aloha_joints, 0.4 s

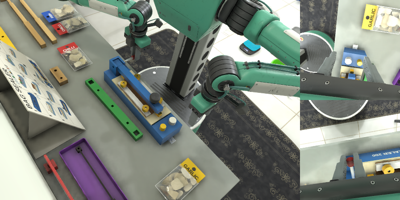R joints 81 21 -84 127 85 -97 112, 373 -14 101, 0 0 -100, 13 99 0, 16. L joints 113 72 -103 117 101 -95 -53, 483 378 197, -1 0 -100, 99 -13 -1, 60. Torso joints 536. Base. Camera 966 497 854, -50 -33 -80, -68 72 13
[1.967, 1.250, -1.792, 2.040, 1.754, -1.656, -0.918, 0.55, 1.420, 0.369, -1.467, 2.216, 1.485, -1.692, 1.963, 0.14, 0.536, 0.000, 0.000, 0.000]

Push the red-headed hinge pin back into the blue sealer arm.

[1.968, 1.250, -1.792, 2.040, 1.755, -1.656, -0.918, 0.55, 1.421, 0.377, -1.465, 2.201, 1.484, -1.691, 1.940, 0.00, 0.536, 0.000, 0.000, 0.000]
